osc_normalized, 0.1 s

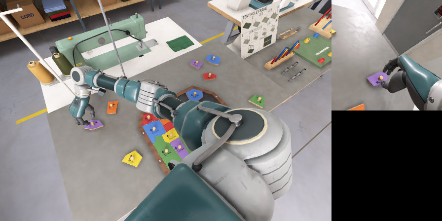R 593 -10 67, -1 0 -100, -27 96 0, 22, tips 15 28 124, 24 66 125, 6 65 125, -10 40 66, -22 39 60. Base. Head -44 59. Camera 104 -49 697, 36 -36 -86, -70 -72 0

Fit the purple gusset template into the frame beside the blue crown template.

[0.003, 0.005, -0.005, 0.000, 0.000, 0.000, 0.54, 0.000, 0.000, 0.000, 0.000, 0.000, 0.000, 0.000, 0.000, 0.000, 0.000, 0.000, 0.000, 0.000, 0.000, 0.000, 0.000, 0.000, 0.000, 0.000, 0.000]
